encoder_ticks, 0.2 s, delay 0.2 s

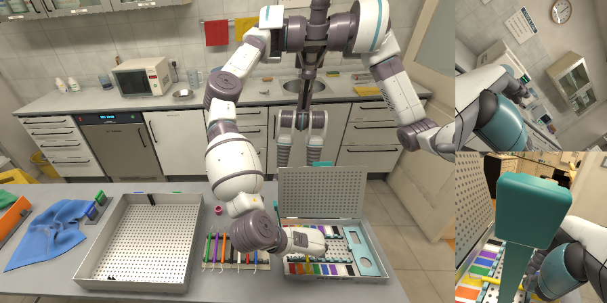R joints 90 17 -113 44 -24 69 100, 762 -24 68, -31 15 -94, 0 99 16, 0, tips 21 49 153, 25 70 155, 9 54 88. L joints 34 29 0 101 85 -43 43, 761 229 412, 23 -97 1, -97 -23 -12, 119, tips 21 14 152, 30 -130 154, 6 -130 154. Torso joints 561. Base. Camera 1140 -125 703, -77 -22 -60, -22 97 -8
3067,2238,762,2547,1775,2838,3180,0,21,49,153,25,70,155,9,54,88,2431,2373,2052,3200,3020,1553,2539,119,21,14,152,30,-130,154,6,-130,154,561,0,0,2048

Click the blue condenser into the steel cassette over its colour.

3121,2269,700,2598,1705,2793,3198,1,21,42,153,24,74,155,9,54,92,2429,2373,2052,3203,3018,1554,2541,119,21,13,152,30,-130,154,6,-130,154,561,0,0,2048
